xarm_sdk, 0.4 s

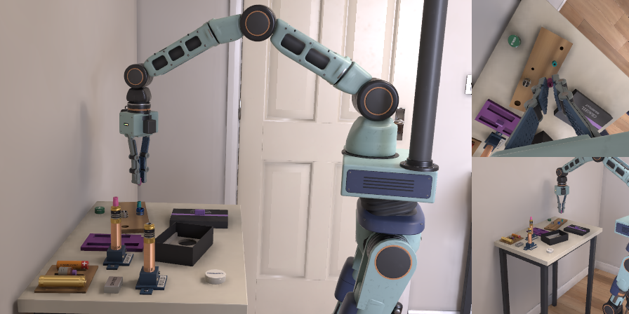R 658 59 112, 0 -1 -100, -42 -91 0, 11. Base. Camera 104 1507 498, 18 -96 -21, -98 -20 3
arm.set_servo_cartesian([657.5, 59.2, 112.3, 179.8, -0.4, -24.9])
arm.set_gripper_position(69)
base.move(0.0, 0.0, 0.0)

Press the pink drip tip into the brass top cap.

arm.set_servo_cartesian([619.2, 148.5, 128.4, 179.8, -0.2, -26.7])
arm.set_gripper_position(0)
base.move(-0.3, 0.1, 0.0)
